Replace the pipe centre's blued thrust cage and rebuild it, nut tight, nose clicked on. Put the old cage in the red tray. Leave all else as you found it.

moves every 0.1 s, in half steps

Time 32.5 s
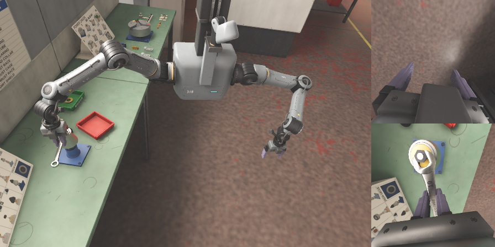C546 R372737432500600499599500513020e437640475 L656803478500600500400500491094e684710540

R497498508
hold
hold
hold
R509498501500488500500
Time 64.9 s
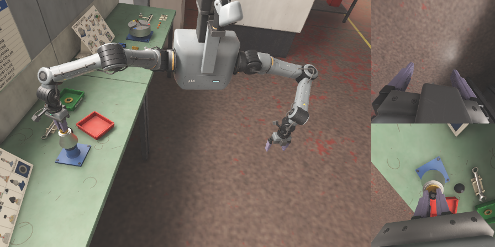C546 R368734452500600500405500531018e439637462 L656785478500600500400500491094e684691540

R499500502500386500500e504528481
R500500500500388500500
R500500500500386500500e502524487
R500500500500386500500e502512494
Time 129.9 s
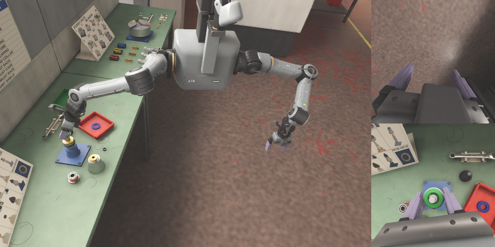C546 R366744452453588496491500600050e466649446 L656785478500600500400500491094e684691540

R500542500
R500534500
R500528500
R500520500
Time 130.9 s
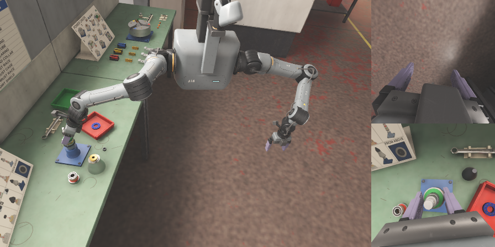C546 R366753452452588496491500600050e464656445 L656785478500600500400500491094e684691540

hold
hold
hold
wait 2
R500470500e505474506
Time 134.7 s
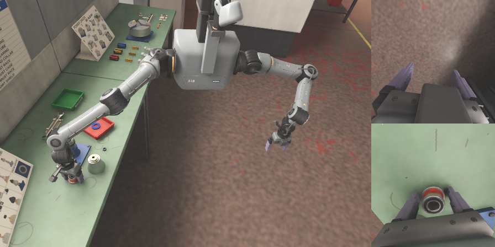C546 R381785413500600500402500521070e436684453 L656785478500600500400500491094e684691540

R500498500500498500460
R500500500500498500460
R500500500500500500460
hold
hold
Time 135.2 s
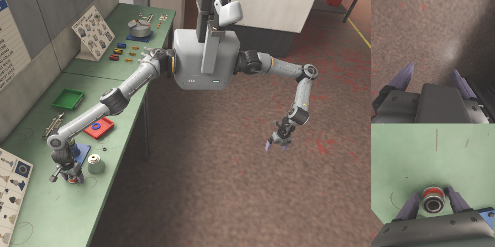C546 R381785413500600500402500521070e436684453 L656785478500600500400500491094e684691540

hold
R501500498500500500460
R501500498500500500490
R501500498500500500490
R500500500500500500490
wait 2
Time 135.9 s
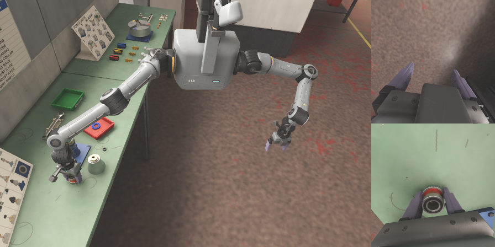C546 R381785413500600500402500521050e436684453 L656785478500600500400500491094e684691540

hold
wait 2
R500484500
R500466500
R499444497
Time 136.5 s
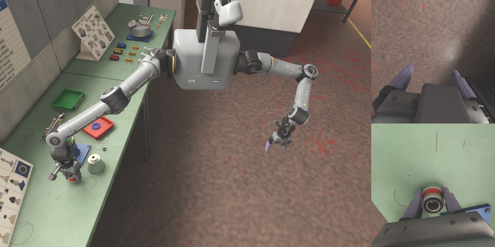C546 R381781413500600500402500521050e437681452 L656785478500600500400500491094e684691540

R499426497
R498414499
R498412499
R498412503
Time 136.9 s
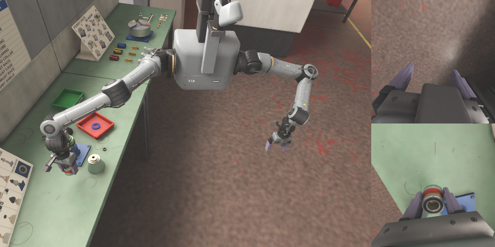C546 R381762413500600500402500521050e441670450 L656785478500600500400500491094e684691540

R498412506500502500500
R495406514500508500500
R493400522501512498500e507428515
R490402529501512498500e501420523
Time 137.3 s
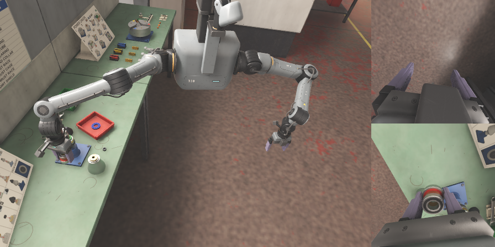C546 R380741417500600500404500527050e443656452 L656785478500600500400500491094e684691540

R487412537500512500500e501428523
R483430549502512501500e504438522
R480448561502514501500e499446523
R474466577500514500500e495460521
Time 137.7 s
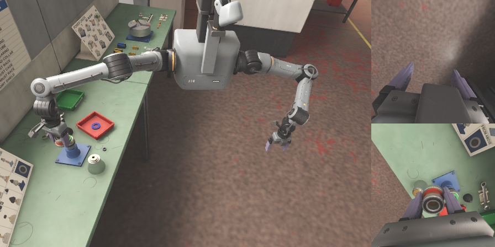C546 R376728429500600500407500537050e444641457 L656785478500600500400500491094e684691540

R471482589500512500500e494476515
R469490595500512500500
R470496593500512500500
R477510569501508498500
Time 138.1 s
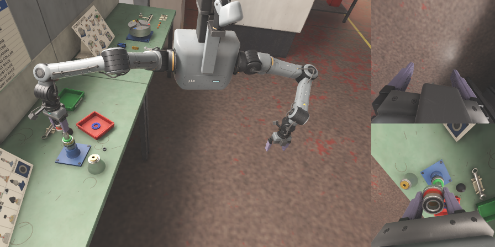C546 R370726447500600499410500544050e442638460 L656785478500600500400500491094e684691540

R486520541503506499500
R493514517
R498504503
hold
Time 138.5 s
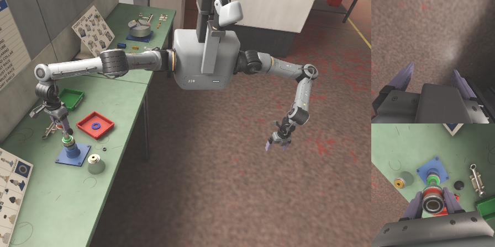C546 R368729453500600500411500546050e440639460 L656785478500600500400500491094e684691540

hold
R498510499
R498522499
R500532500
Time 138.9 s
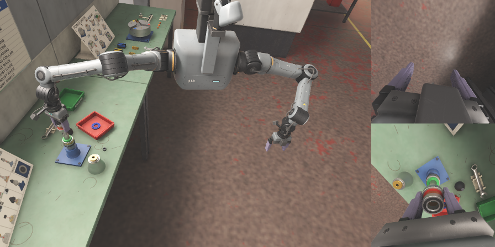C546 R368733452500600500411500546050e439641459 L656785478500600500400500491094e684691540

R500538500
R500546500
R500550500
R498544499
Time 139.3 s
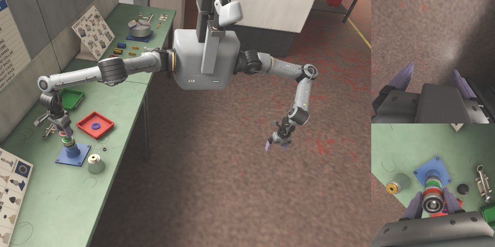C546 R368744452500600500411500546050e438647457 L656785478500600500400500491094e684691540

R498538499
R500530500
R500520500
R498508499
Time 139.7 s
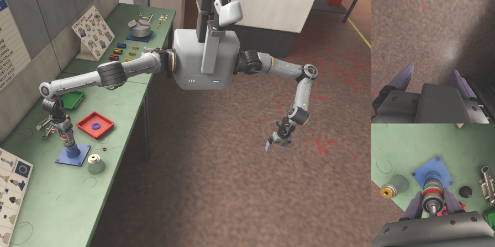C546 R368750452500600500411500546050e437651456 L656785478500600500400500491094e684691540

hold
R500500500
hold
R500500500500500500517
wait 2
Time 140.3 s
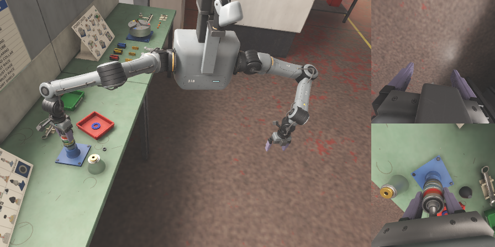C546 R368750452500600500411500546056e437651456 L656785478500600500400500491094e684691540

hold
hold
hold
R500472500
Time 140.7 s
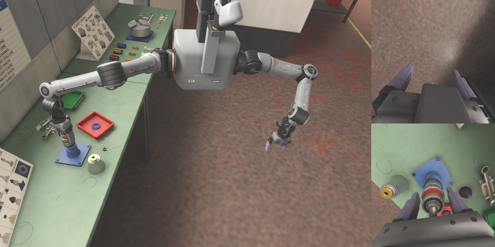C546 R368749452500600500411500546067e437651456 L656785478500600500400500491094e684691540

R500442500
R501420498
R503412499500500500511
R513420492500498500500
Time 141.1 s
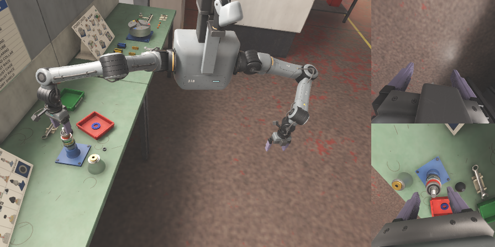C546 R369732452499600500411500546067e440642458 L656785478500600500400500491094e684691540

R529438483500496500500
R554468471501492498500e550472491
R574496463501488498500
R582512459500486500500
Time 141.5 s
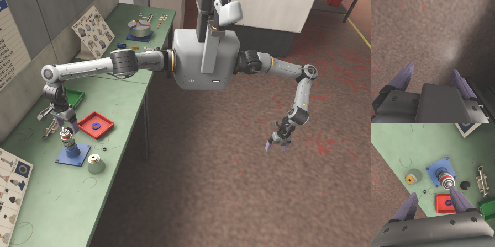C546 R381726445500600500408500540078e451636456 L656785478500600500400500491094e684692540

R580522458500486500500
R572534462500486500500
R560546469500486500500
R549560475501488498500
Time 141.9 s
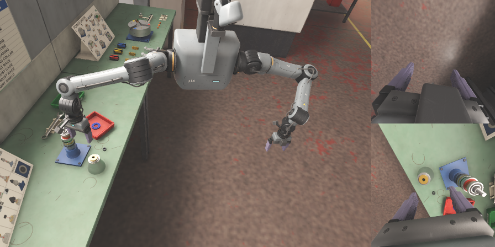C546 R396735437499600500404499530078e465640450 L656785478500600500400500491094e684692540

R539572478501488498500
R530584484500486500500
R522588489498486499500
R517576492498490499500
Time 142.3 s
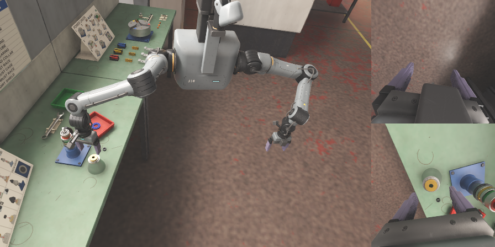C546 R402753434500600500402500520078e468651446 L656785478500600500400500491094e684692540

R512558493499492502500
R506532495
R501510498500498500500
hold
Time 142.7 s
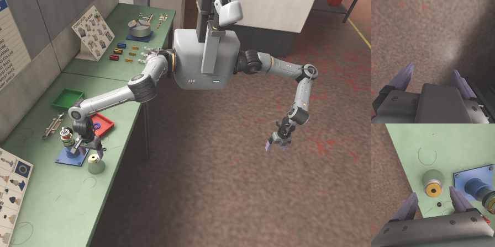C546 R404759433500600500401500517078e469656444 L656785478500600500400500491094e684691540

hold
R500520500
R500542500e488522497
R500546500e488524497
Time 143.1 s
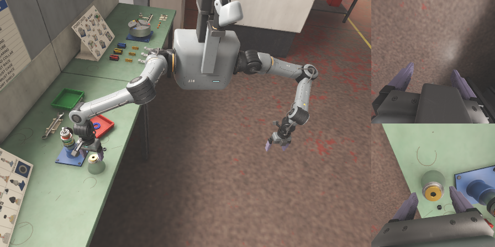C546 R404765433500600500401500517078e468659444 L656785478500600500400500491094e684691540

R500538500e492520497
R501530498
R500522500
hold
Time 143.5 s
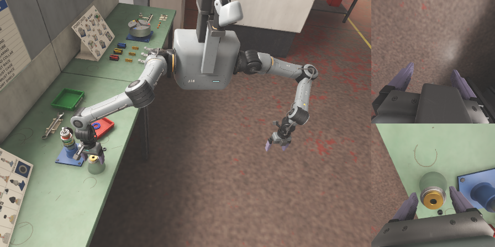C546 R404771433500600500401500517078e466663443 L656785478500600500400500491094e684691540

R500502500
R500500500500500500460
R500500500500500500460
R500500500500500500460
hold
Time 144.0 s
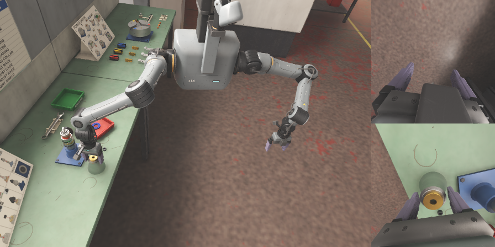C546 R403771433500600500401500517069e466663443 L656785478500600500400500491094e684691540

R500500500500500500460
R500500500500500500460
R500500500500500500490
R500500500500500500490
R500500500500500500490
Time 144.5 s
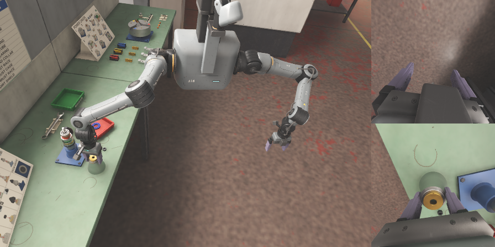C546 R404771433500600500401500517056e466663443 L656785478500600500400500491094e684691540

hold
hold
hold
hold
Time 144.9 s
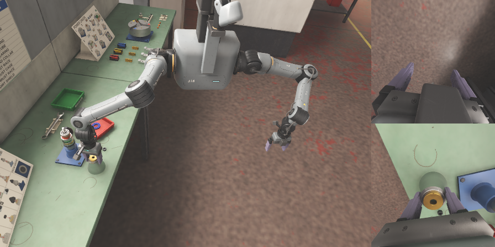C546 R403771433500600500401500517056e466663443 L656785478500600500400500491094e684691540

R500486500
R500468500
R498440496
R493420495
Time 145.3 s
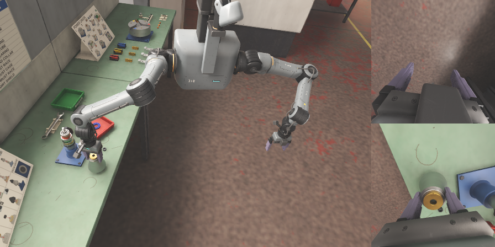C546 R404766434500600501401500517056e467660444 L656785478500600500400500491094e684691540

R492400497499502502500
R492396502500506500500
R486394503500508500500
R482394505499510502500
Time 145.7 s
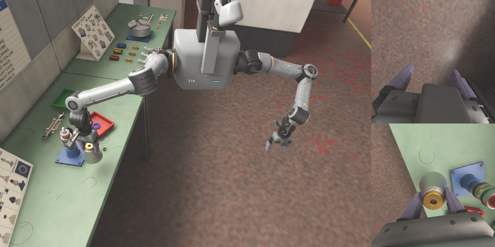C546 R403745434500600501402500521056e470647447 L656785478500600500400500491094e684691540

R479392505499512502500
R481394506500512500500e492440529
R474400509500512500500e485440533
R467408513499512502500e475432544
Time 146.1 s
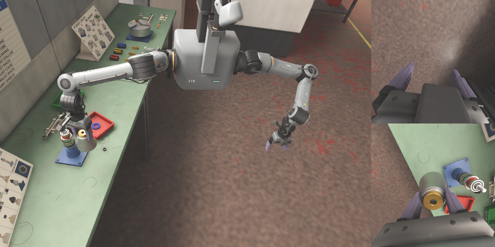C546 R399724436500600501405500530056e468635453 L656785478500600500400500491094e684691540

R455426520499512502500e463442543
R443442526499512502500e455462534
R430458535499512502500e442480528
R422472539500510500500e432490529
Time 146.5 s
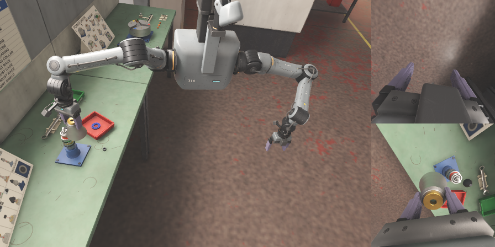C546 R387713443500600500408500538056e458626460 L656785478500600500400500491094e684691540

R413482545500512500500e424498530
R416488544499512502500e425502531
R437502532499508502500e446508522
R464514517e467512509
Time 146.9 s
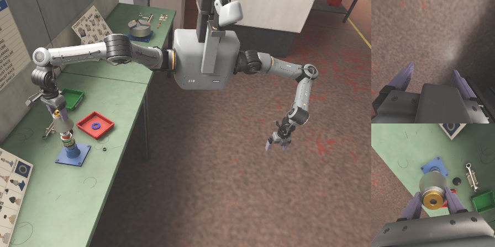C546 R370712452500600500411500546056e443628466 L656785478500600500400500491094e684691540

R487508505e486506503
R497496498500500500500e496500502
R498490496e501496503
Re501496503
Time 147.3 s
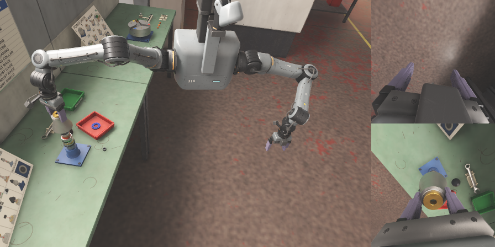C546 R368715453500600500411500546056e441629466 L656785478500600500400500491094e684691540

hold
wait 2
R497488498
hold
hold
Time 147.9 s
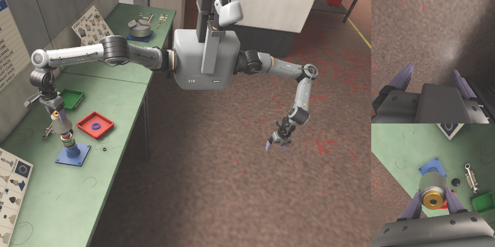C546 R368715453500600500411500546056e441629466 L656785478500600500400500491094e684691540

hold
R498506499
R497524498
R498540499
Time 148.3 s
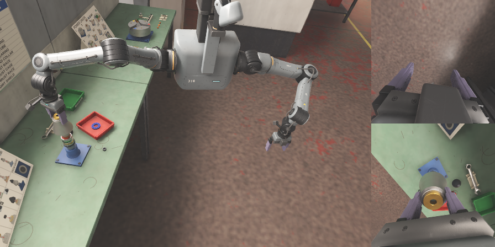C546 R368720452500600500411500546056e441631465 L656785478500600500400500491094e684691540

R498546499
R498552499
R498554499
R498540499
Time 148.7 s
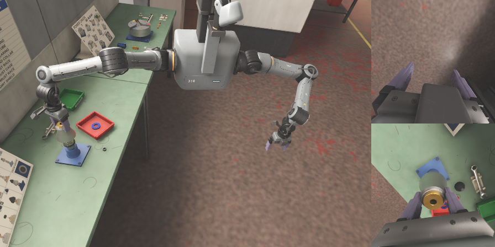C546 R368733452500600500411500546056e439638461 L656785478500600500400500491094e684691540

R498524499
R497512498
R498510499
R498512499
